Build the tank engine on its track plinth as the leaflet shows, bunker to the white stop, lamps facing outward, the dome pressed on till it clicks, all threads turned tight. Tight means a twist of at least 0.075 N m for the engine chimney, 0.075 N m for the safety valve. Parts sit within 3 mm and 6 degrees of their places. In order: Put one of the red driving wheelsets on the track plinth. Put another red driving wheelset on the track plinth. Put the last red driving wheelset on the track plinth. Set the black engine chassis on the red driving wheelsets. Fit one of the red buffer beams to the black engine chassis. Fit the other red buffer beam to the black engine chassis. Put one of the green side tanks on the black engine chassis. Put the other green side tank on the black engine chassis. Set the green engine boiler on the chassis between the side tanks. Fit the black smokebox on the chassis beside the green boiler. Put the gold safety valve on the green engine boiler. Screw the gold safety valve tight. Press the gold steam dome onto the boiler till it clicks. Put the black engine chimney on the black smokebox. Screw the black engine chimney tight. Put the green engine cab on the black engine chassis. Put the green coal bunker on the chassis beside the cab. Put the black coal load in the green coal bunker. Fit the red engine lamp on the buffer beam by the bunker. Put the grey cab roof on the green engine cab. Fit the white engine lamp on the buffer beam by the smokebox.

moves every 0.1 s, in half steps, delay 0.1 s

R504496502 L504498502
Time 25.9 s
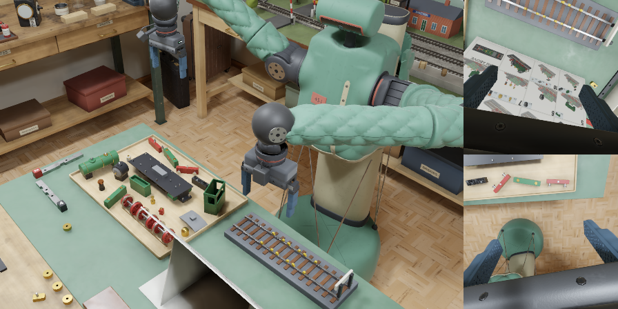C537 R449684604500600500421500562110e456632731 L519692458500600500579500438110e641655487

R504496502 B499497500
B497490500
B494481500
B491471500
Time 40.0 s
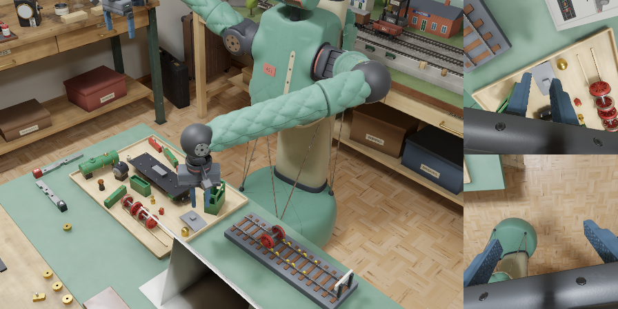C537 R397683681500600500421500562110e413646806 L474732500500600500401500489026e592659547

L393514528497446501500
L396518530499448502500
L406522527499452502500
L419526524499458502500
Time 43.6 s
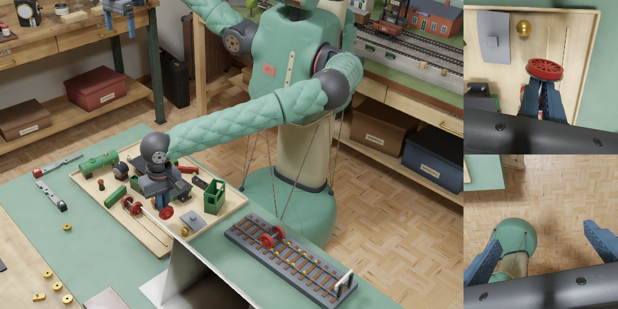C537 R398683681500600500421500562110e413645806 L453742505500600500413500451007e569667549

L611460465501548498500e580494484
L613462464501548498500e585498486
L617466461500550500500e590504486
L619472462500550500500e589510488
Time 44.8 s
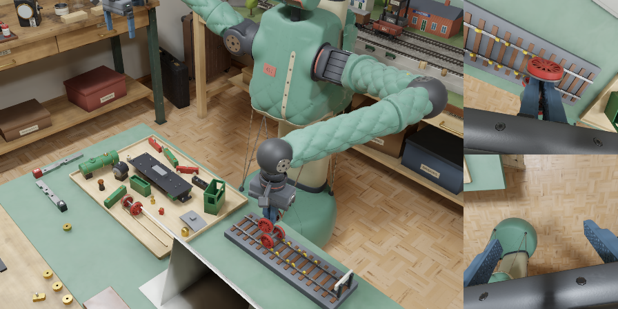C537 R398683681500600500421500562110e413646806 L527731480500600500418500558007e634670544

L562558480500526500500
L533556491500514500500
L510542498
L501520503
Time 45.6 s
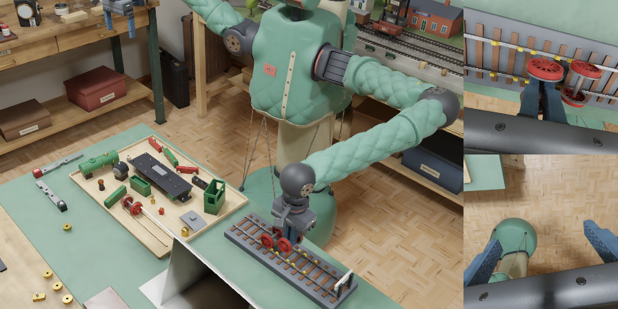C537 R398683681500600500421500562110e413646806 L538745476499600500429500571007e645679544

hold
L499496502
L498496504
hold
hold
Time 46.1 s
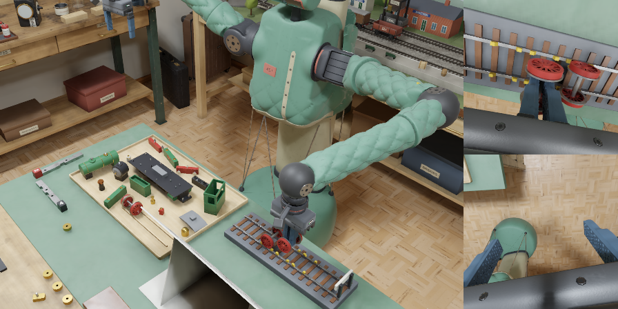C537 R398683681500600500421500562110e413646806 L537745476500600500429500571007e645679544

hold
L502500501
L500504500
L500506500
L500508500
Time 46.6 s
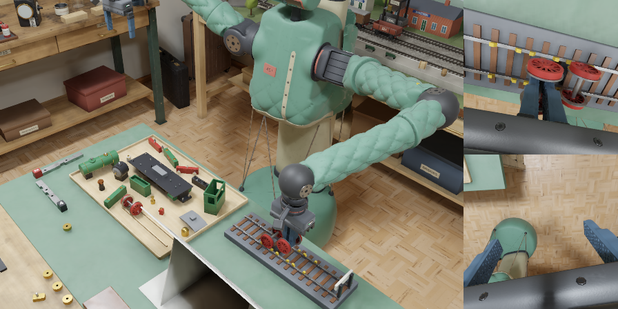C537 R398683681500600500421500562110e413646806 L537746476500600500429499571007e644679544

L500508500
L502508501
L502506501
L502508501
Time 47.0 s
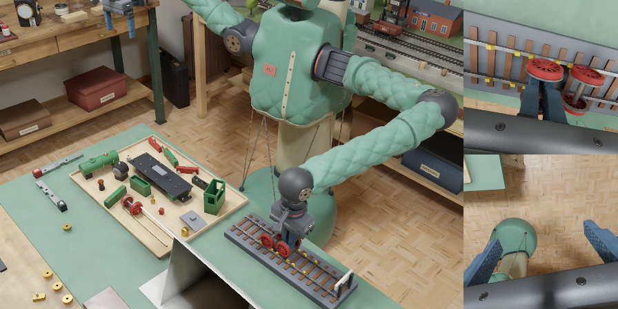C537 R398683681500600500421500562110e413646806 L537749476499600500429499571007e644680543

L502508501
L501508503
L501508503
L502508501
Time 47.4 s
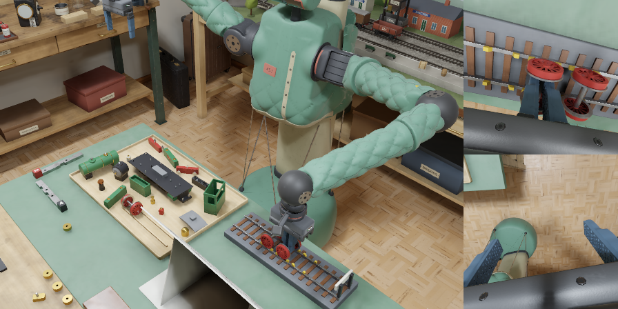C537 R398683681500600500421500562110e413646806 L537751476500600500429499571007e644681543

hold
L502496501
hold
hold
hold
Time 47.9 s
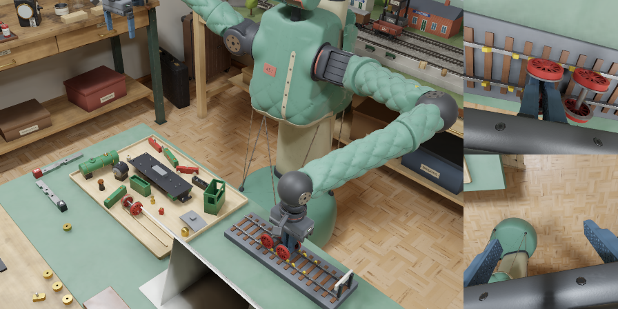C537 R398683681500600500421500562110e413646806 L537751476500600500429499571007e644681543

hold
hold
L501498503500500500513
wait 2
L502496501
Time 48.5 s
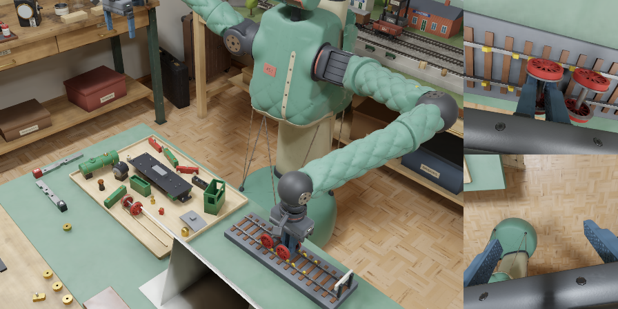C537 R398683681500600500421500562110e413646806 L537751476500600500429500571020e644681543

L502488501
L499470502
L488448508498496499500
L466430517498486499500
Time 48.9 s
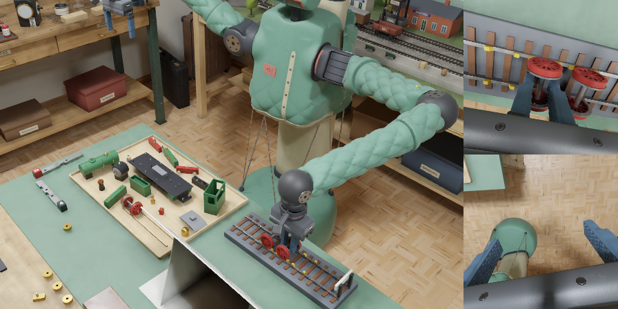C537 R398683681500600500421500562110e413646806 L537749476500600500429499571020e644680543

L439426527500476500500
L415438538501468498500e422464493
L400454545501462498506e408462493
L392466548500458500500e403466495
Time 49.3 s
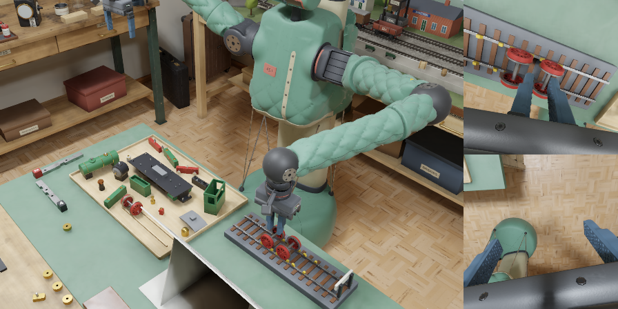C537 R398683681500600500421500562110e413646806 L527736480500600500421500561020e635674543

L392476548499456502500e401472496
L394484548500458500500
L392488549500458500500
L392496548499456502500
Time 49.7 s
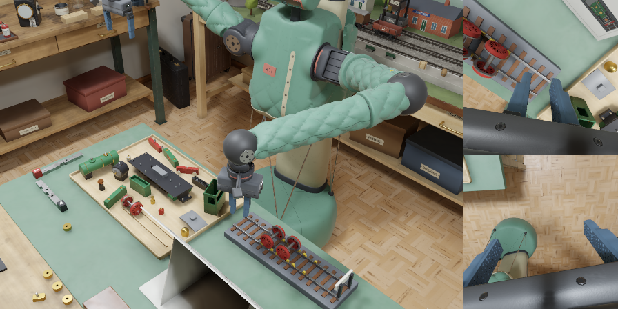C537 R398683681500600500421500562110e413646806 L501730491501600500404501529026e617666543

L393498546499456502500
L390500549500456500500e385492511
L392504548500458500500e383494515
L395508547499458502500e387502517
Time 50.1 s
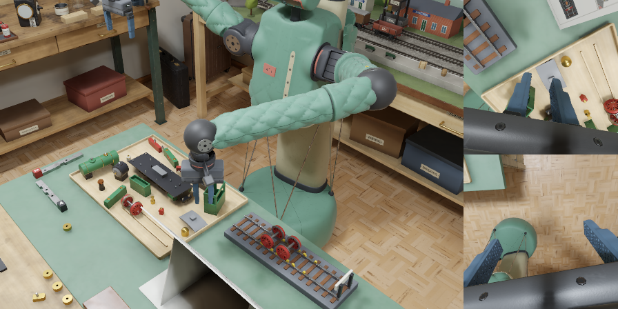C537 R397683681500600500421500562110e413646806 L480730500500600500400500500026e595663545

L395510547499458502500e385508520
L392512548499458502500e378510526
L392514548499458502500
L392520548500456500500
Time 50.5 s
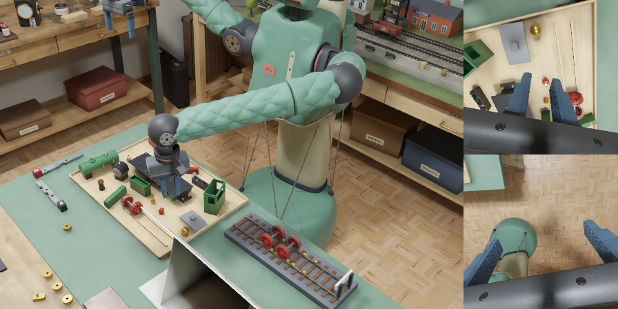C537 R397683681500600500421500562110e413645806 L456732511501600500405501469026e574661550

L400524545500458500500
L408526542499462502500
L425526534499470502500
L453524520499482502500
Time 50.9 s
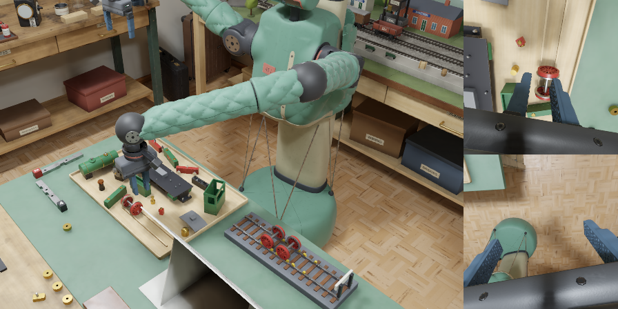C537 R397683681500600500421500562110e413645806 L430738522501600500422501438026e552665557

L477520512499490502500
L496508505
hold
hold
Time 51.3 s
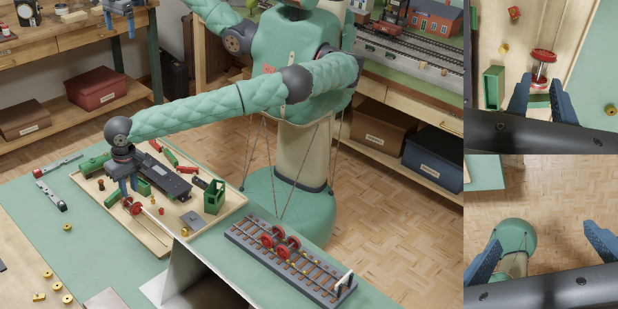C537 R398683681500600500421500562110e413645806 L423743525500600500428500431026e545668559

L502498501
hold
hold
L507496499
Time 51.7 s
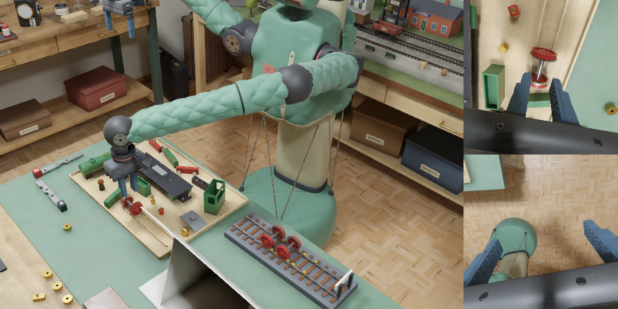C537 R397683681500600500421500562110e413645806 L423743525500600500428500431026e544668559

L507496499
hold
hold
L501514503
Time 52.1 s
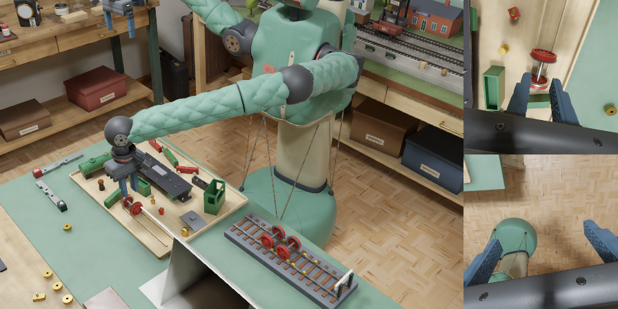C537 R398683681500600500421500562110e413645806 L423743525500600500428500431026e545668559

L500534504500502500500
L501548503
L502552501
L504546502
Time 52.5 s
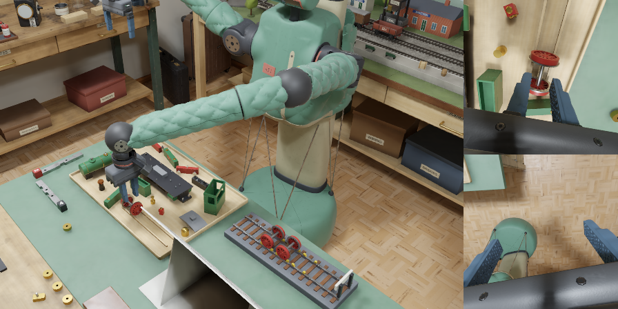C537 R397683681500600500421500562110e413645806 L423749525500600500427500432026e544671558

L504528502500500500474
L504510502
hold
L503498499
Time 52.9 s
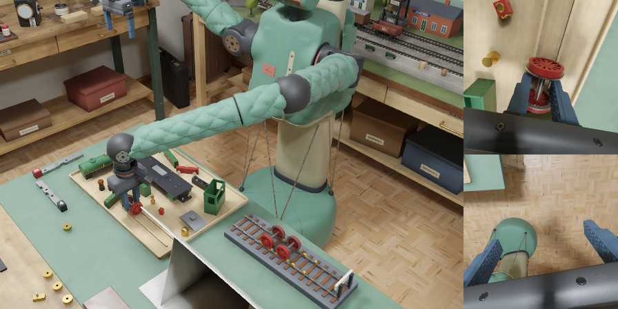C537 R398683681500600500421500562110e413645806 L423757525501600500427500431016e544675558

L503498499
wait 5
L504496502
hold
hold
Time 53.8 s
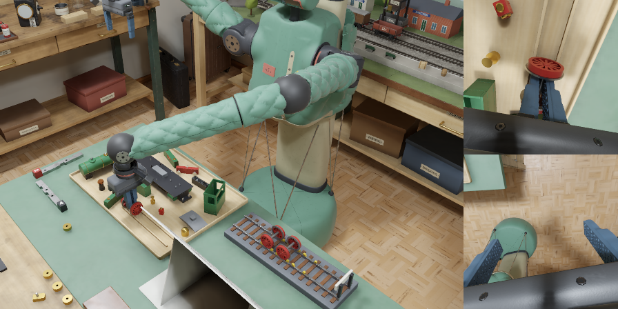C537 R398683681500600500421500562110e413645806 L423757525500600500427500431007e544675557

hold
L507478499
L513460495500504500500
L538446484499512502500e518482495
L568444472500522500500
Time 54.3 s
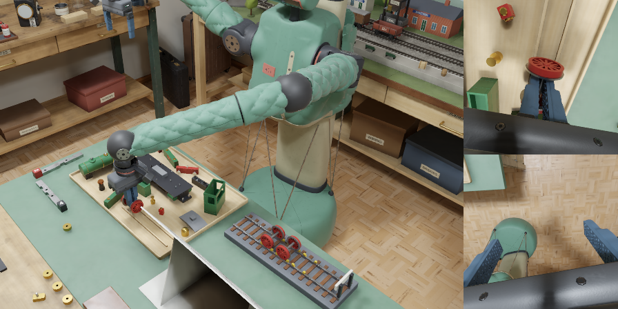C537 R397683681500600500421500562110e413645806 L424753525500600500426500432007e545673557

L593446459502530501500
L606452452502536501500
L613458446500540500500
L611462450500540500500
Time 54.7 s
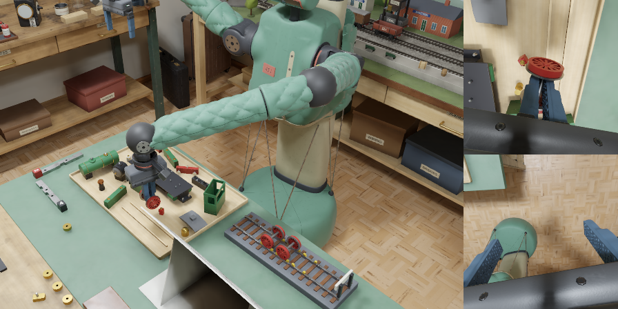C537 R398683681500600500421500562110e413645806 L442742517500600500414500449007e563666551

L613466450501538498500e582498478
L615468449501540498500e583500481
L613470450500540500500e583506483
L616474448500540500500e584512484
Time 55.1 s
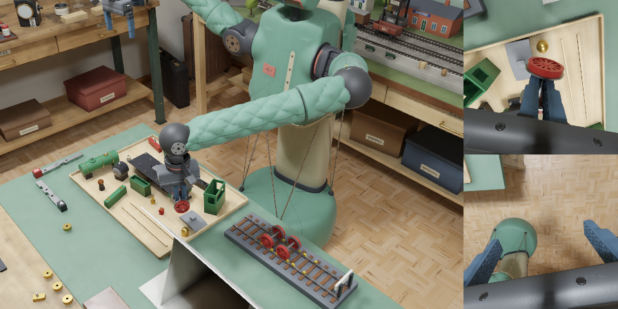C537 R398683681500600500421500562110e413646806 L465735505500600500403500477007e585663546

L614478447500540500500e581514486
L614480449500540500500e577516489
L616482448500540500500e577520491
L615486449500540500500e573522494
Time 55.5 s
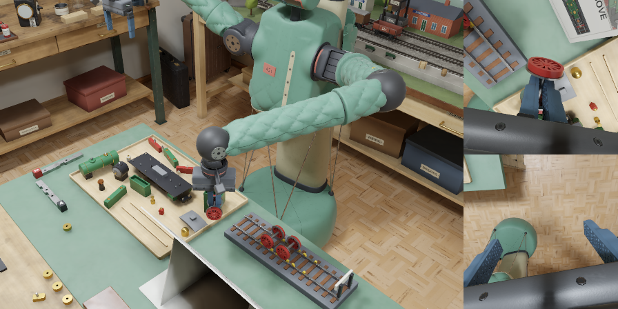C537 R398683681500600500421500562110e413646806 L490731493499600500400499508007e607665543

L617488446500540500500e572522497
L614492447500540500500e564524499
L614496449500540500500e564526500
L615502449500540500500
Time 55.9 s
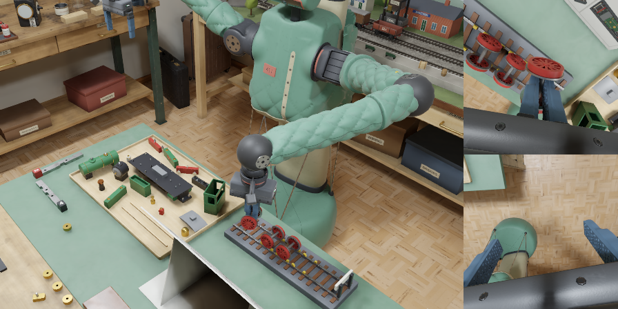C537 R398683681500600500421500562110e413646806 L515729482499600500407499538007e626668543

L615514449499538497500
L608526451498538499500
L588542461500530500500e538534500
L563556472500522500500e521530497
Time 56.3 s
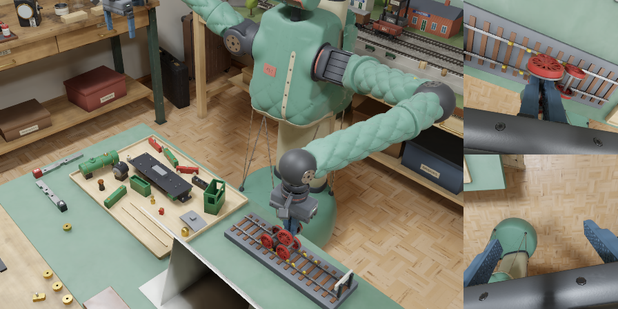C537 R398683681500600500421500562110e413646806 L539732470499600500423500563007e643675544

L533552486
L511542496500504500500
L501522503
hold
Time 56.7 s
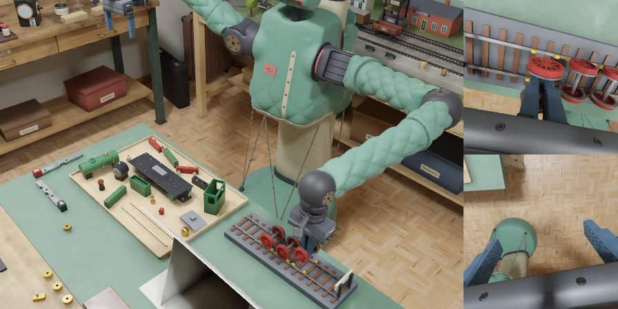C537 R398683681500600500421500562110e413646806 L547744466500600501429499571007e648680544

hold
hold
hold
L499496502
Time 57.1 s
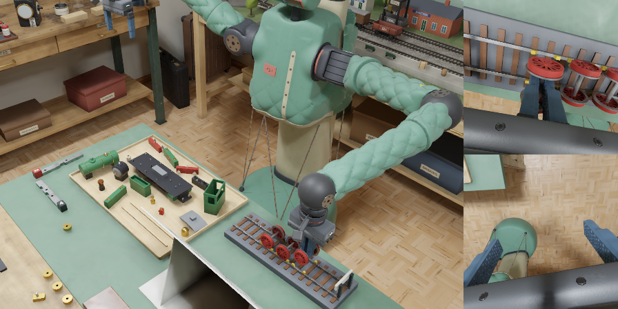C537 R398683681500600500421500562110e413646806 L548745466500600500429499571007e648681544

L497496503
L497496503
hold
L499496502
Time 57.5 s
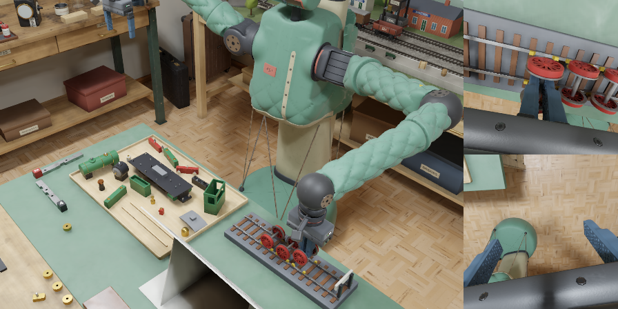C537 R398683681500600500421500562110e413646806 L547745466500600500429499571007e647681544

hold
L501496503
hold
L501502503
L502506501
L504508502498500499500
L504508502
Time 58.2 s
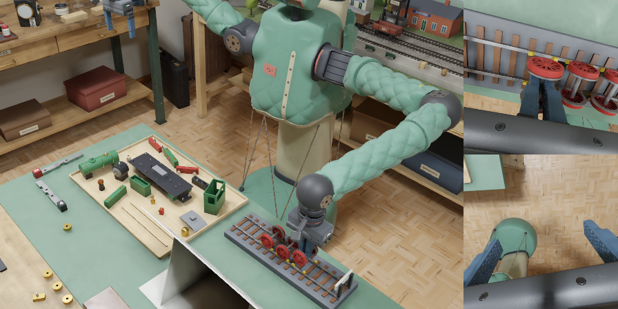C537 R398683681500600500421500562110e413646806 L547746466500600500429499571007e647681544

L501508503
L501508503
L501508503
L501508503
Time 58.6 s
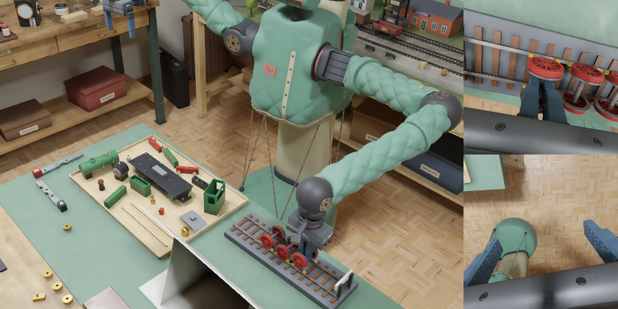C537 R398683681500600500421500562110e413646806 L547748466500600500429500571007e648682544

L501508503
L502508501
L502506501
L501502503
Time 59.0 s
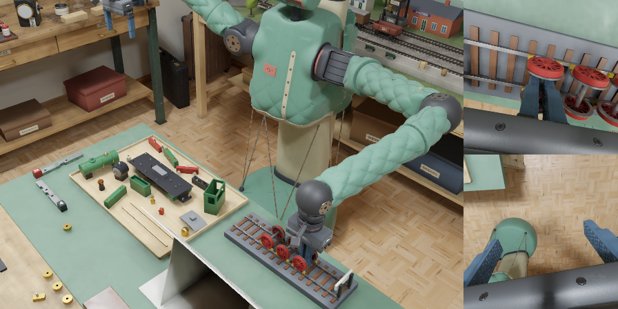C537 R398683681500600500421500562110e413646806 L547751466500600500429500571007e648683543

L501496503
hold
hold
hold
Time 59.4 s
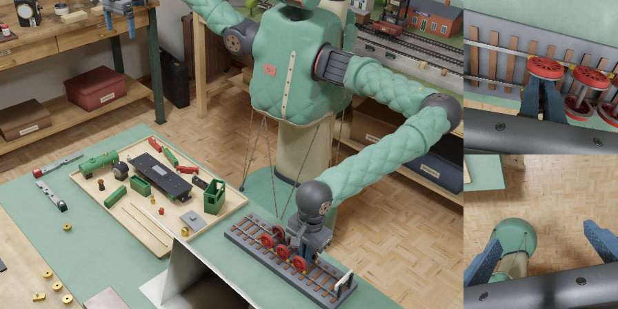C537 R398683681500600500421500562110e413646806 L547751466500600500429500571007e648683543

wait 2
L500496500500500500513
hold
L501496503
hold
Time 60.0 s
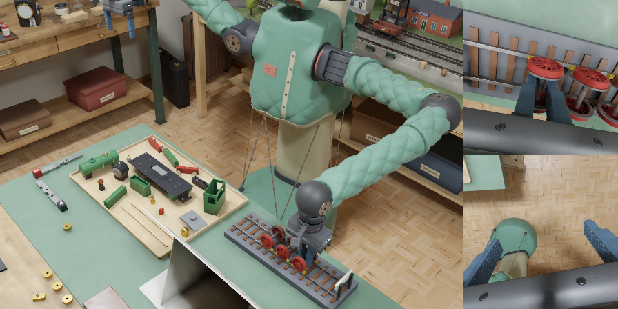C537 R398683681500600500421500562110e413646806 L547751466500600500429500571020e647683543

L501486503
L499468502
L487446514500494500500
L468430532500486500500
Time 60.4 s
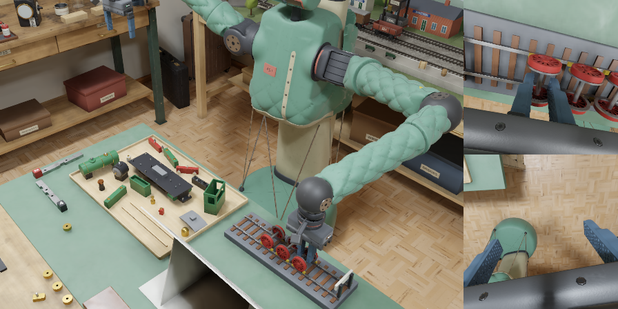C537 R398683681500600500421500562110e413646806 L547747466500600500429500570020e648682544

L444430549500478500500
L426440565500470500500e452460498
L415456575500464500500
L411468578500462500500
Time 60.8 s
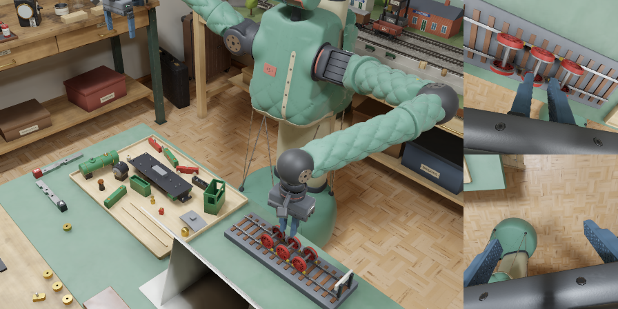C537 R398683681500600500421500562110e413646806 L533733478500600500417500555020e643675544

L411478578500462500520
L408482581502462501500e430472494
L407488583502462501500e425470496
L407490583500462500500e422474497
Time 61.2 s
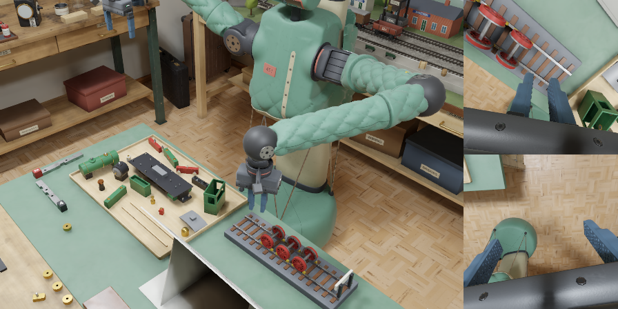C537 R398683681500600500421500562110e413646806 L516730493500600500406500533021e632669544

L408494581500460500500e419478498
L408498581500460500500e416478501
L411502580502462501500e413480502
L411504580501462503500e411482503
